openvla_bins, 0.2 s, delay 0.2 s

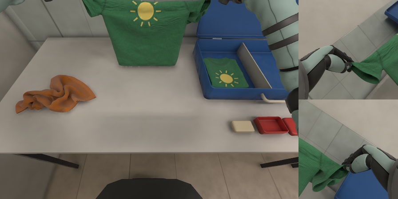R 204 -363 465, -33 -5 94, -7 -100 -7, 0, tips 11 36 104, 18 39 104, 3 39 106. L -244 -369 446, 33 -5 94, -22 97 13, 0, tips 12 -45 100, 19 -48 107, 4 -33 99. Base. Head 0 44. Camera 497, 0 -55 -84

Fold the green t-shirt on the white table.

128 146 135 122 129 126 1 128 128 128 128 128 128 128 128 128 128 147 134 121 129 130 0 128 128 128 128 128 128 128 128 128 128 128 128 128 128
